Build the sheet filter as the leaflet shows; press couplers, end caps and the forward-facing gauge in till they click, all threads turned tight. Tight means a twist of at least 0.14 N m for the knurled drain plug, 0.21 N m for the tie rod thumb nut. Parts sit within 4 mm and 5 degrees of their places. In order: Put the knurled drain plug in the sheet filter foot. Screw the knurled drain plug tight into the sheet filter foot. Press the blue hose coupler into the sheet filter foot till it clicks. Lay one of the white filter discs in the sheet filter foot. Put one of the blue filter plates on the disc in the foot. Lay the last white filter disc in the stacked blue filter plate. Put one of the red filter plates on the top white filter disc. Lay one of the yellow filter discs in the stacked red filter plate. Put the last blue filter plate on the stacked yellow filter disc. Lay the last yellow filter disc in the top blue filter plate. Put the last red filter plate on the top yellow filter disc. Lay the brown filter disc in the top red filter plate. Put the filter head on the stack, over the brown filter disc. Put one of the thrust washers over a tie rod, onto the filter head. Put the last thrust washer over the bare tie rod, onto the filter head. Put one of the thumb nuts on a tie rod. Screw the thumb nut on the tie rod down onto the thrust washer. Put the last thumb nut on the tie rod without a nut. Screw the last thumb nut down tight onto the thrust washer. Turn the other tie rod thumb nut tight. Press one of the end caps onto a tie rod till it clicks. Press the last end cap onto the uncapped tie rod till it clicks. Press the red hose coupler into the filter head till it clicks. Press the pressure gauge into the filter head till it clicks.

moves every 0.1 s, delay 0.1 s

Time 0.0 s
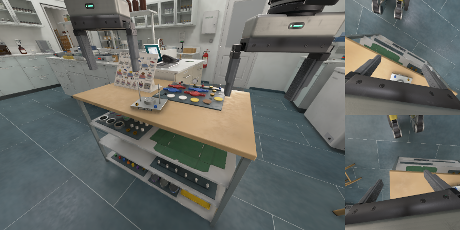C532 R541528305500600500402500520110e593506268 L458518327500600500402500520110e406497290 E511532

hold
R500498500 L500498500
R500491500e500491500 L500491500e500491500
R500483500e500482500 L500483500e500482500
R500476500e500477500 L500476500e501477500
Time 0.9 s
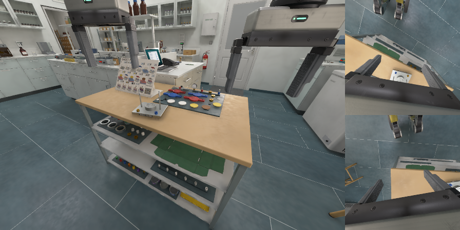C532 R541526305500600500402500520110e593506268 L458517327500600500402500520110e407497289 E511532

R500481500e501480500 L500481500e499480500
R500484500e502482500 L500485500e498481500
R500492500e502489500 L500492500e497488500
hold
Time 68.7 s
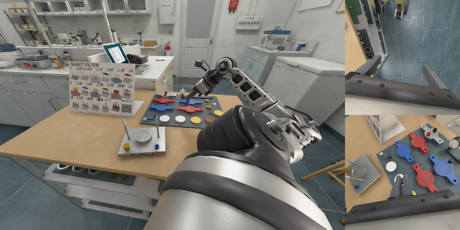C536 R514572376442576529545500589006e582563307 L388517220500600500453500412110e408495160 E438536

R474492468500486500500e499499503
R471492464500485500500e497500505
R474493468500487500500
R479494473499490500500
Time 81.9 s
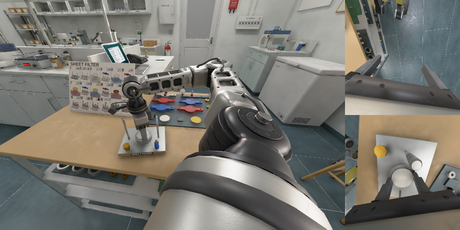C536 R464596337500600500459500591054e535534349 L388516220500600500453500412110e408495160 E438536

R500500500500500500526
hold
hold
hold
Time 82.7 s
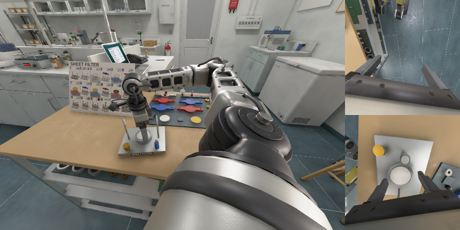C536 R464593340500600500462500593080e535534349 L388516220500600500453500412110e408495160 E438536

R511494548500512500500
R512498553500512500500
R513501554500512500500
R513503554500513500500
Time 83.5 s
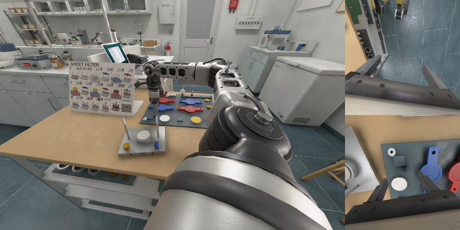C536 R475592383500600499497501600080e539535348 L388516220500600500453500412110e408495160 E438536

R509505545501510500500
R507504533501507500500
R504502519501505500500
R501501508
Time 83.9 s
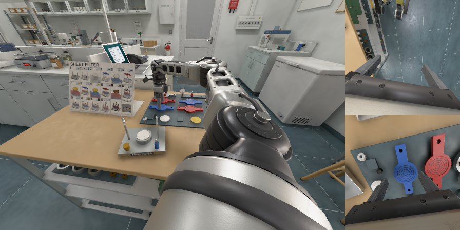C536 R479594400500600499511501599080e531534350 L388516220500600500453500412110e408495160 E438536

hold
hold
R500508501
R500517501
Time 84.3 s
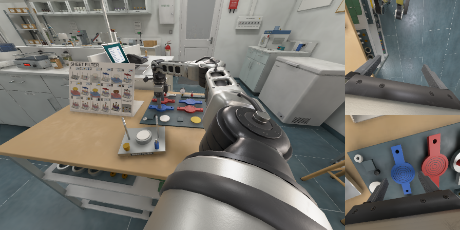C536 R479595401500600500512500599080e530534350 L388516220500600500453500412110e408495160 E438536

R499519501
R499515500
R500509500
hold
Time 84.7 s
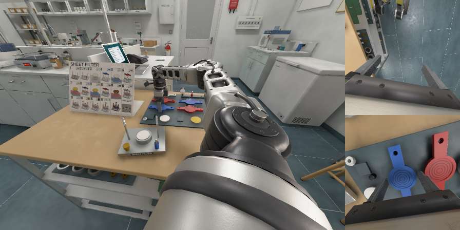C536 R479602401500600500512500599080e529536350 L388516220500600500453500412110e408495160 E438536

R500500500
hold
R500499500500500500460
R500500500500500500460
R500500500500500500460
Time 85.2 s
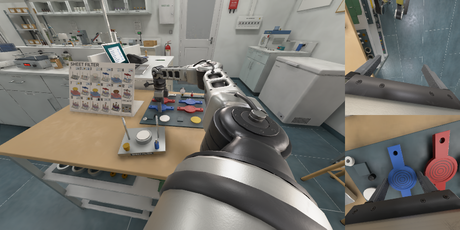C536 R479602401500600500512500599071e529536350 L388516220500600500453500412110e408495160 E438536

R500500500500500500490
R500499499500500500490
R499493496500499500490
R498486491
R495479478500498500500
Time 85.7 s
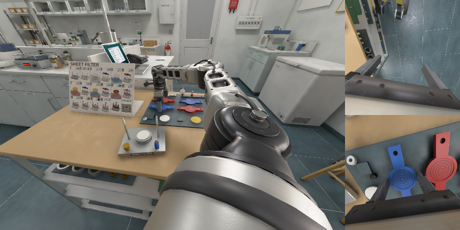C536 R479600400500600500511500599071e529536350 L388516220500600500453500412110e408495160 E438536

R492475465500497500500
R490474458500496500500
R490474456500496500500
R490475456499496499500
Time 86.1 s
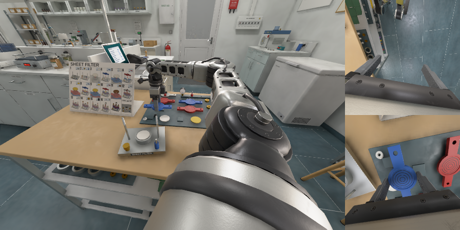C536 R475590385500600501506499600071e537534349 L388516220500600500453500412110e408495160 E438536

R491478459499497499500
R493483468499498500500
R495487477499498500500
R495487475499498500500
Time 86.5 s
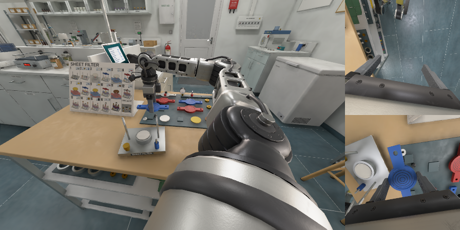C536 R472581370500600501502499600071e540534348 L388516220500600500453500412110e408495160 E438536

R492484468499497500500
R491480460500497500500e496492500
R490479456500496500500
R490479454499496500500
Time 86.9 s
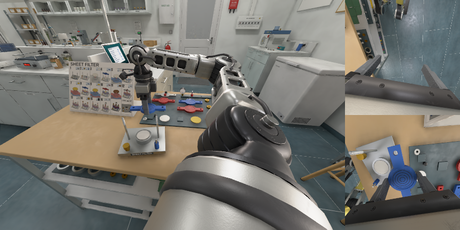C536 R468574355500600501498499600071e539532348 L388516220500600500453500412110e408495160 E438536

R490483456499497500500
R492492467499498500500
R495500479499498500500
R497502490
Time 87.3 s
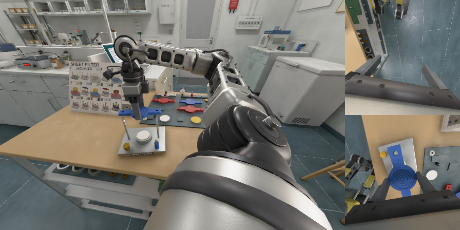C536 R465568339500600500494500600071e535529349 L388516220500600500453500412110e408495160 E438536

hold
hold
hold
R500504500
R500507500
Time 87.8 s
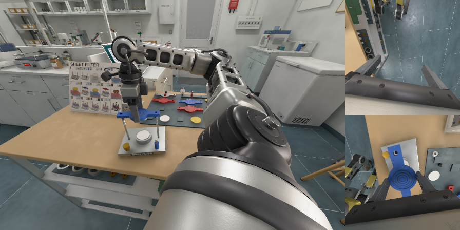C536 R464569337500600500493500600071e534528349 L388516220500600500453500412110e408495160 E438536

R500509500
R500511500
R500519500
R500528500
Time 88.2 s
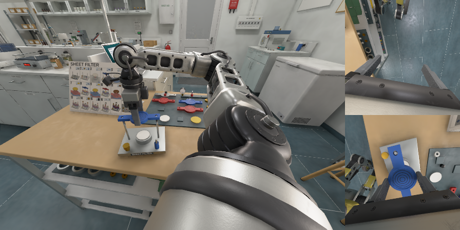C536 R464575337500600500493500600071e535530349 L388516220500600500453500412110e408495160 E438536

R500535500
R501537500
R501533500
R500526500e500502500
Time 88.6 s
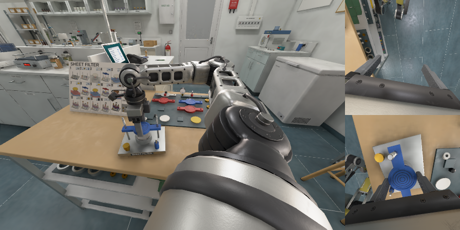C536 R464588337500600499493501600071e535533349 L388516220500600500453500412110e408495160 E438536

R500517500
R499509500
R500504500
R500501500
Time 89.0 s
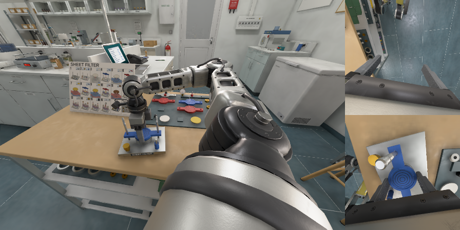C536 R464595337500600500493500600071e535534349 L388517220500600500453500412110e408495160 E438536

hold
hold
R500501500500500499510
hold
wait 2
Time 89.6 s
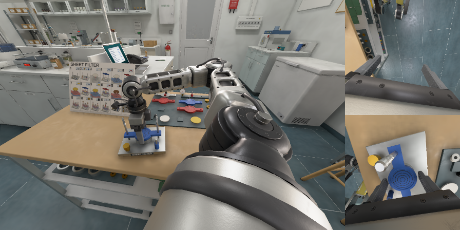C536 R464596337501600500493500600081e535534349 L388517220500600500453500412110e408495160 E438536

R500495500
R500486500
R502474504500499500500
R506461510500498500500
